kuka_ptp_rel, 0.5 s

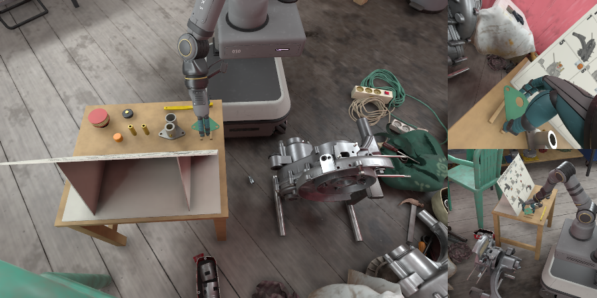R joints 2 32 -31 125 -73 -32 56, 444 -154 469, 0 0 -100, 100 1 0, 58, tips 13 3 105, 20 74 105, 5 73 105. Torso joints 179. Base. Camera 881 -108 1099, -48 1 -88, 4 100 -1

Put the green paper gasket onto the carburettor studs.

PTP_REL {A1 -8.84, A2 -11.87, A3 1.37, A4 7.52, A5 16.64, A6 3.08, A7 -16.67}
GRIP(43.6)
